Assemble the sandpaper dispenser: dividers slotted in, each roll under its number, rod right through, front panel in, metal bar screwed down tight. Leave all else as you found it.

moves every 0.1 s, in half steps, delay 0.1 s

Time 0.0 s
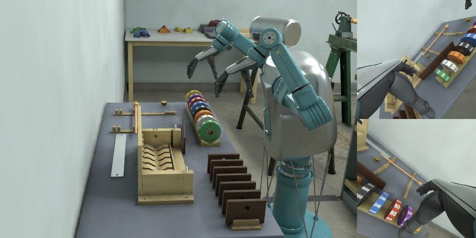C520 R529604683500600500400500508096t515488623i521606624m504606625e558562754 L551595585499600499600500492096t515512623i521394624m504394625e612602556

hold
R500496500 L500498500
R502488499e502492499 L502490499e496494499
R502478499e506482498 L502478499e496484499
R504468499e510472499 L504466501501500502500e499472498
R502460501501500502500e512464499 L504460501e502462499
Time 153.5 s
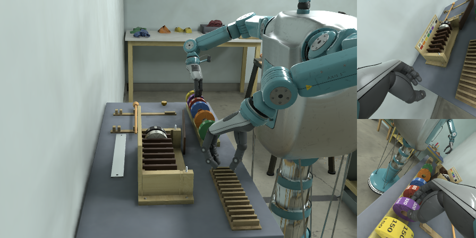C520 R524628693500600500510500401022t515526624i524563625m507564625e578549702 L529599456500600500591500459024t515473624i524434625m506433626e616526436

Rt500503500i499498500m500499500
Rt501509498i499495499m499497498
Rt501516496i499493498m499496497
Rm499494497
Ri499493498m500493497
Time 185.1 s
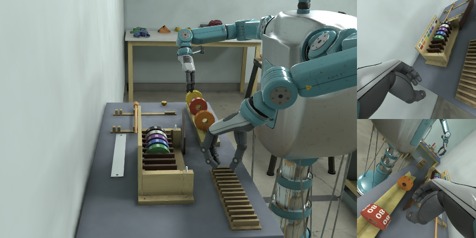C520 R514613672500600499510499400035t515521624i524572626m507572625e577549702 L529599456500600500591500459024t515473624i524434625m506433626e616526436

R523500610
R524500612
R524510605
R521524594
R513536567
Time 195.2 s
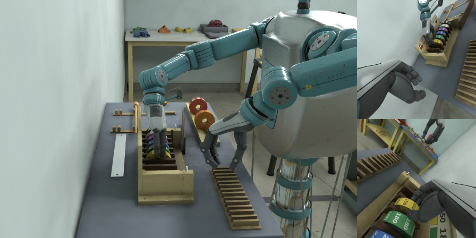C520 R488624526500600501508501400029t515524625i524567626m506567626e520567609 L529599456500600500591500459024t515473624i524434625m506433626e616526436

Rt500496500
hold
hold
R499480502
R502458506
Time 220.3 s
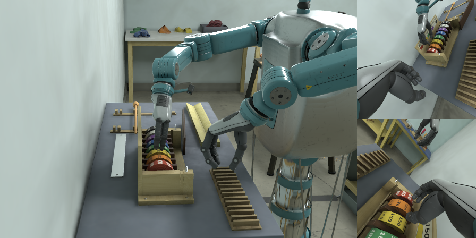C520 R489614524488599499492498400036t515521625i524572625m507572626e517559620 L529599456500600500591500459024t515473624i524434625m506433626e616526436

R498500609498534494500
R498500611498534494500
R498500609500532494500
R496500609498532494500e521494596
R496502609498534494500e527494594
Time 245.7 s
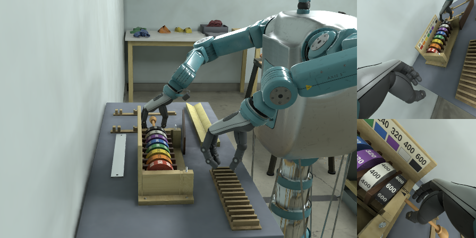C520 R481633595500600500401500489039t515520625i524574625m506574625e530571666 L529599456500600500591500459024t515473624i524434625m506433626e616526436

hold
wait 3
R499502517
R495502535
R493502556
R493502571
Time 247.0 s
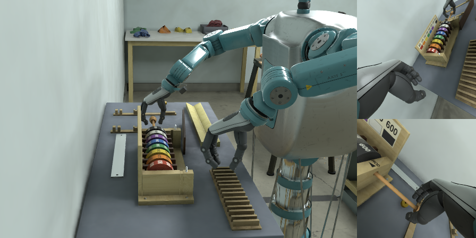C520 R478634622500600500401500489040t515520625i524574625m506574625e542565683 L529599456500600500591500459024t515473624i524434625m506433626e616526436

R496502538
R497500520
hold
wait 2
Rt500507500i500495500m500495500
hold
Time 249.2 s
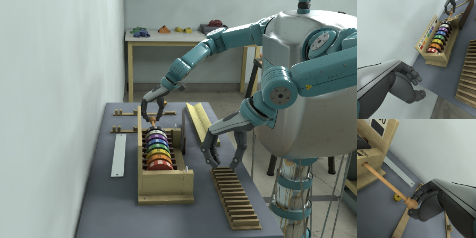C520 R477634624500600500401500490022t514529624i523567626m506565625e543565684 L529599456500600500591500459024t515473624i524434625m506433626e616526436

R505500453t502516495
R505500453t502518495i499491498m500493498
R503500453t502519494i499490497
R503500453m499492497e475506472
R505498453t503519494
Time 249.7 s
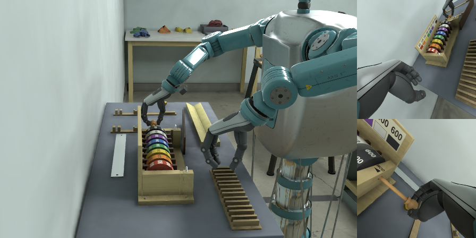C520 R479634612500600500401500490021t515529624i524566625m506564625e538568677 L529599456500600500591500459024t515473624i524434625m506433626e616526436

R503500453
R503498453
R504498455
R504498455
R502500458
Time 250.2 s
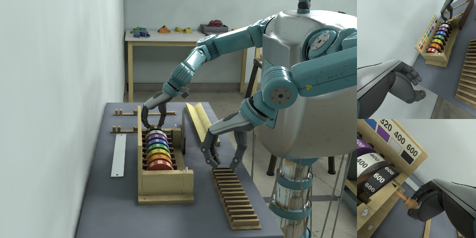C520 R480633600500600500401500490021t515529624i524566625m506564625e533571669 L529599456500600500591500459024t515473624i524434625m506433626e616526436

R502500462
R502498470
R500498479
R499500482
R499498484e490496486
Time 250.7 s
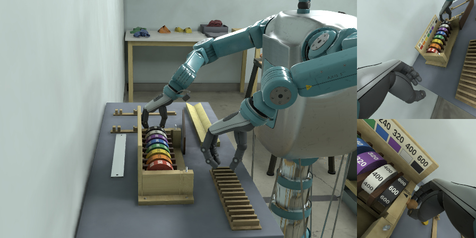C520 R481633592500600500401500490021t515529624i524566625m506564624e530573664 L529599456500600500591500459024t515473624i524434625m506433626e616526436

Rm500494498
hold
R501498489
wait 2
Rt502510498i500495499m500497499
Rt501500500i500500501m500499500
Rt500499500i500501500m500501500
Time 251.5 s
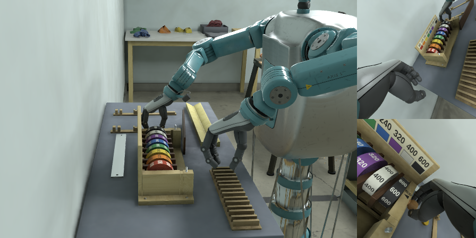C520 R481633592500600501400500490023t513528625i524566626m505564625e529572663 L529599456500600500591500459024t515473624i524434625m506433626e616526436

Rt501499500i500502500m500502500
R500500494t501499500i500503500m500502500
Rt501498500i500504500m500502500
Rt502491500i500508500m500509500
Ri500508500m501508500
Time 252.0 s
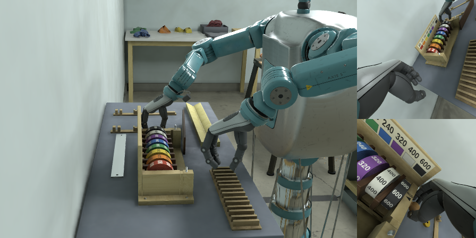C520 R481633591500600500401500489032t513523625i524571626m505569625e529572662 L529599456500600500591500459024t515473624i524434625m506433626e616526436

Rt501495500i500505500
Ri500501500
hold
hold
R499498504
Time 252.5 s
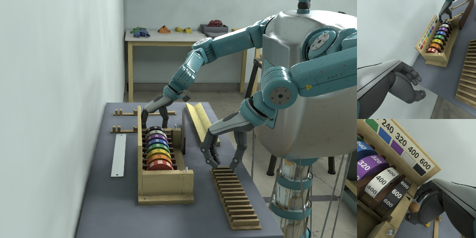C520 R481633591500600500401500489042t515518625i524575626m506575625e529572662 L529599456500600500591500459024t515473624i524434625m506433626e616526436

R499496511
R498488513
R498478509
R500468506
R500464506
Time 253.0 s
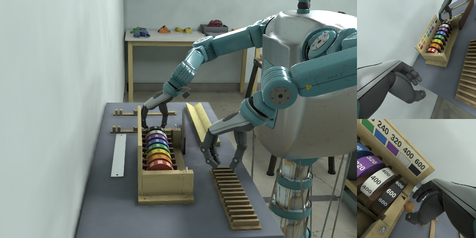C520 R481629593500600500401500489042t515518625i524575626m506575625e530570665 L529599456500600500591500459024t515473624i524434625m506433626e616526436

R500472506
R501486502
R500496500
hold
hold
R500482500t501507500i500494500m500494500
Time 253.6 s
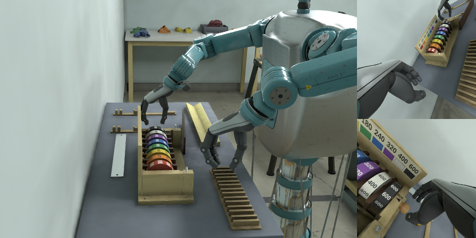C520 R481625594500600500401500489042t515518625i524575626m506575625e529568666 L529599456500600500591500459024t515473624i524434625m506433626e616526436

R503464503i500489500m500489500
R521456517501502496500i500494500m500493500
R543460535502504491500t500506500i500494500m500495500e514472535
R562474551501506487500t500502499i500498499m500499499e526472547
R575492560500508485500t500507498i500495499m500496499
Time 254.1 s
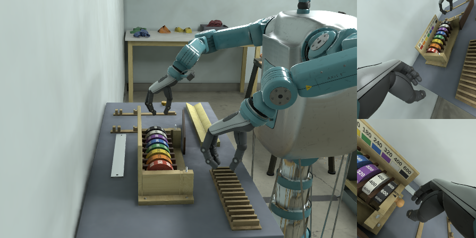C520 R489616600505600500400505492024t515527625i524565626m506566625e532562673 L529599456500600500591500459024t515473624i524434625m506433626e616526436

R578502563502508485500t500501500i500499500m500499500
R576512561502508485500t500507498i500497499m500497499
R562534549502506487500t501512497i499494498m500495498
R545552535501504489500t500499500i500499500m500500501
R524552518t500502500i500499500m500499500
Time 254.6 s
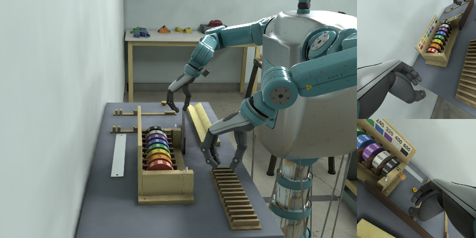C520 R507622614516599501401516498009t516537622i523560624m506561624e544562685 L529599456500600500591500459024t515473624i524434625m506433626e616526436

R508540506t499493502i501504501m500503501
R500522500
Ri500503501m500502501
hold
R500500500
hold
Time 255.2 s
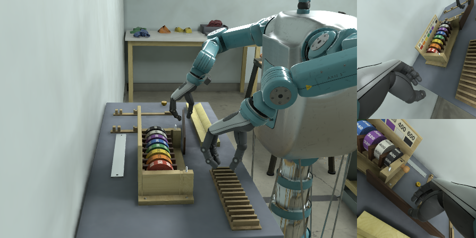C520 R508627615517599501401517498019t515530624i524564625m506564625e545565685 L529599456500600500591500459024t515473624i524434625m506433626e616526436

R500508500
R500522500500502500500
R500530500
R500530500
R500520500
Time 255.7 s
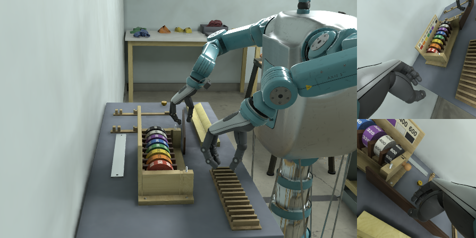C520 R508633615517599501401517499019t515530624i523564625m506564625e546567684 L529599456500600500591500459024t515473624i524434625m506433626e616526436

R502510499
hold
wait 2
Rt500504500i500495500m500495500
hold
Ri500495500m500495500
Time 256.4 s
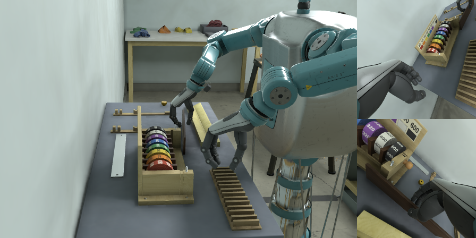C520 R508634615517599501401517499016t515531624i524562626m506562625e546568684 L529599456500600500591500459024t515473624i524434625m506433626e616526436

Rt500503501i500494500m500495500
Rt500503501i500495500m500495500
Rt500504500i500494500m500495500
Rt500502500i500494500m500494500
Rt500505499i500498499m500498499
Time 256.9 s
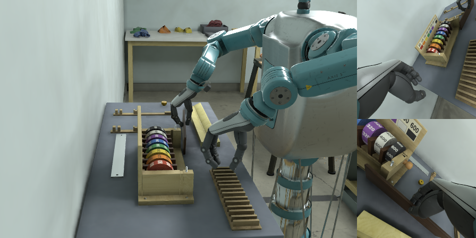C520 R508634615517599501401517499006t515535625i524555626m506555626e546568684 L529599456500600500591500459024t515473624i524434625m506433626e616526436

Rt501510497i499497498m500497498
Rt501516495i498496497m500496497
Rt501516494i498494497m499495496
Rt501515495i498492497m499493496
hold
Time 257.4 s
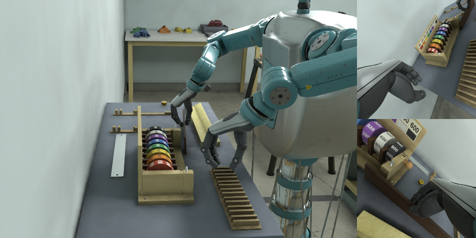C520 R508634615517599501401517499003t515537624i523555626m506556625e546568684 L529599456500600500591500459024t515473624i524434625m506433626e616526436

Rt501513496
hold
Rt502513496
Ri499492497
hold
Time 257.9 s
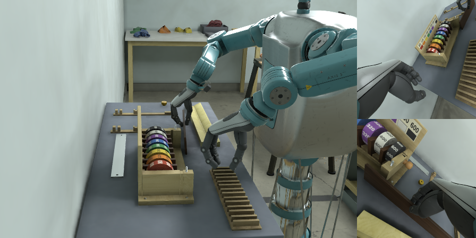C520 R508634615517599501401517499003t515537624i524555626m506555625e546568684 L529599456500600500591500459024t515473624i524434625m506433626e616526436

hold
hold
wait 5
R500488500
R500478500
R500476500e495480504
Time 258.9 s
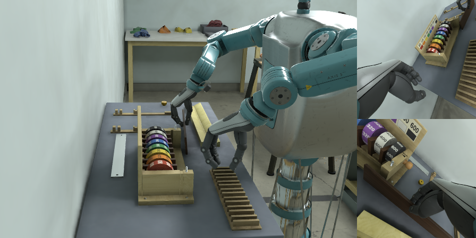C520 R508632615517599501401517499003t515537625i524555626m506555625e546567685 L529599456500600500591500459024t515473624i524434625m506433626e616526436

R500478500e497484503
hold
hold
hold
R500498500
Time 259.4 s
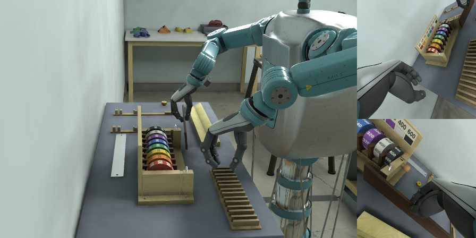C520 R508629615517599501401517499003t515537625i524555626m506555625e545565685 L529599456500600500591500459024t515473624i524434625m506433626e616526436

hold
R500488500
R500470500
R500448500
R500428500
R500416500
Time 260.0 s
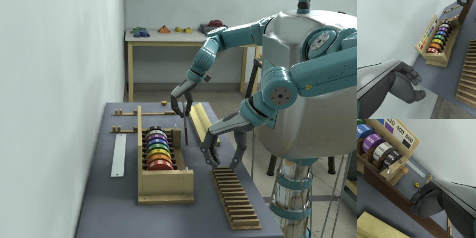C520 R508621615517599500401517499003t515537625i524555626m506555625e545561686 L529599456500600500591500459024t515473624i524434625m506433626e616526436

R500410500
R500420485e479464492
R497440459500498500500
R491464434501498502500
R489484420499498502500
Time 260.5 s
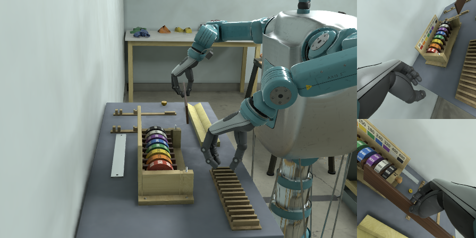C520 R508601610516599501401517498003t515537625i524555626m506555625e537554680 L529599456500600500591500459024t515473624i524434625m506433626e616526436

R492496413499498502500
R491500411499496504500
R491500411e449502415
R491500411501498504500
R491498411499498504500
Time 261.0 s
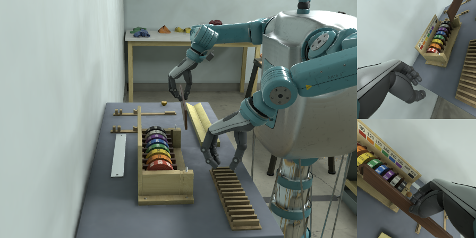C520 R505600587514599501401514496003t515537625i524555626m506555625e522556658 L529599456500600500591500459024t515473624i524434625m506433626e616526436

R492500413499496504500
R492500413499496504500
R492500413
R492498413499498504500e486494415
R492498413499496504500e490490415
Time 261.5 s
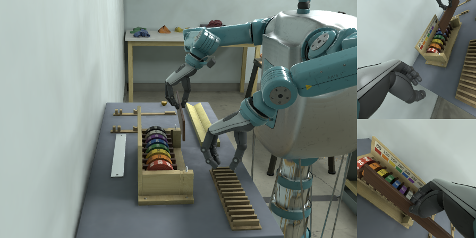C520 R503601563511599501401511494003t515537625i524555626m506555625e516557635 L529599456500600500591500459024t515473624i524434625m506433626e616526436

R492504415499496504500e496494422
R493514423
R494524443499498502500
R498532471
R500528492
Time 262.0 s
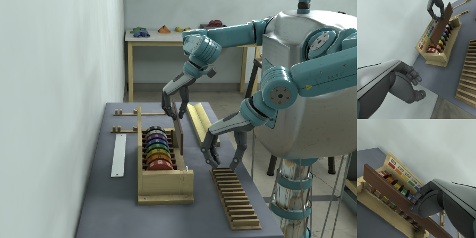C520 R501604544508600502401508491003t515537625i524555626m506555625e517558619 L529599456500600500591500459024t515473624i524434625m506433626e616526436

hold
hold
hold
R502510499498500501500
R502522499
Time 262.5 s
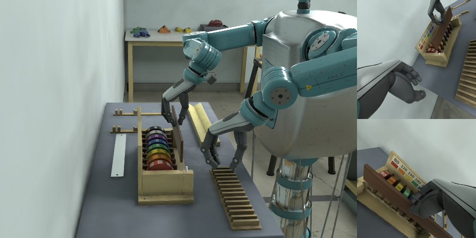C520 R501607544508600501401508491003t515537625i524555626m506555625e517560619 L529599456500600500591500459024t515473624i524434625m506433626e616526436

R500528500498500501500
R498526501
R501522502
R500516500
R500512500
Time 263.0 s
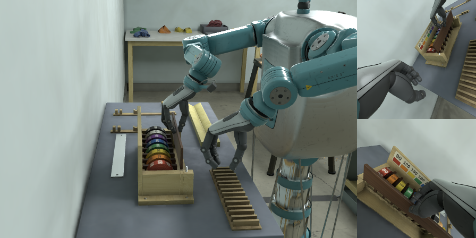C520 R501614544508600500401508491003t515537625i524555626m506555625e518563620 L529599456500600500591500459024t515473624i524434625m506433626e616526436

R500512500
hold
hold
hold
R501502502498500501500
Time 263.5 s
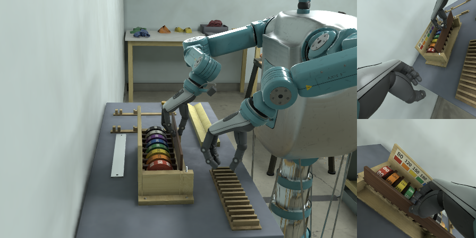C520 R501616543508600500401508491003t516537625i524555626m506555625e518564619 L529599456500600500591500459024t515473624i524434625m506433626e616526436

R501502504496500499500
R499502504496500499500
R499502504496500499500
R499504504496500499500
R499504504496500499500
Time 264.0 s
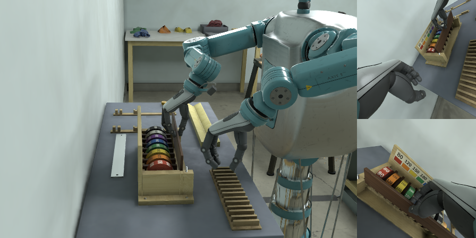C520 R501616543508600496401508490003t516537625i524555626m506555625e518565622 L529599456500600500591500459024t515473624i524434625m506433626e616526436

hold
R497500505498500501500
hold
R499502504
hold
hold
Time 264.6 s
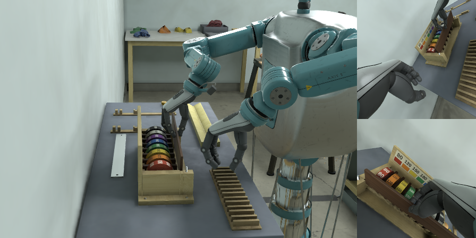C520 R501616543508600495401507490003t516537625i524555626m506555625e518566623 L529599456500600500591500459024t515473624i524434625m506433626e616526436

R499502504498500499500
R498502507496500499500
R498502507496500499500
R498502507496502499500
hold
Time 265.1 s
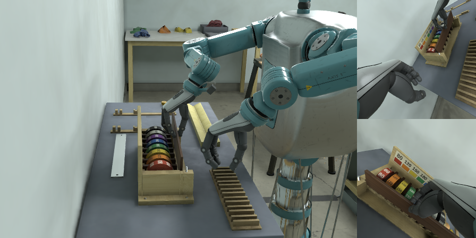C520 R501616544508599491401507489003t516537625i524555626m506555625e518567624 L529599456500600500591500459024t515473624i524434625m506433626e616526436

R498504507496500499500
R498504507496500499500
R498504509496500499500e499498513
hold
R498502507498500499500
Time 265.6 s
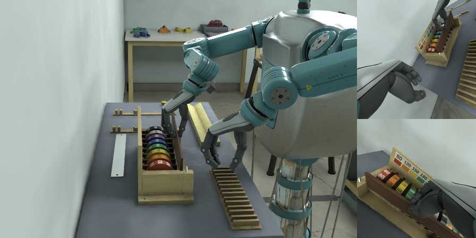C520 R501617544509599488401507489003t517537625i524555626m506555625e518567626 L529599456500600500591500459024t515473624i524434625m506433626e616526436

hold
R498502507
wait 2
R498498509498502499500
R496492509496502499500
R496490509494502500500
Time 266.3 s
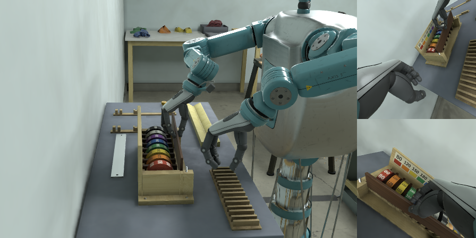C520 R501616544510599486401508489003t517537625i524555626m506555625e518567628 L529599456500600500591500459024t515473624i524434625m506433626e616526436

R496490509494500500500
R498490509494500500500
R498490509494500500500
R498494507494500500500
R499500504496500499500
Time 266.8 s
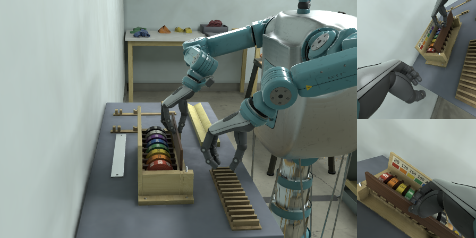C520 R501613545510598480401507488003t517537625i524555626m506555625e518567631 L529599456500600500591500459024t515473624i524434625m506433626e616526436

R499506504498502499500
R499510504498502499500
R497514505
R498514507
R498510507
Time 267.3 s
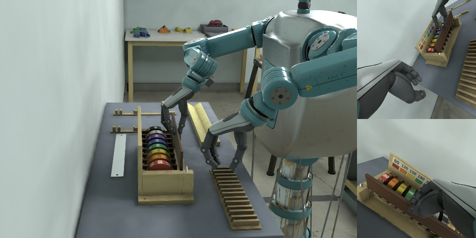C520 R501615544510597478401508488003t517537625i524555626m506555625e519568632 L529599456500600500591500459024t515473624i524434625m506433626e616526436

hold
hold
hold
R498504509498500501500
hold
R498504509496502499500
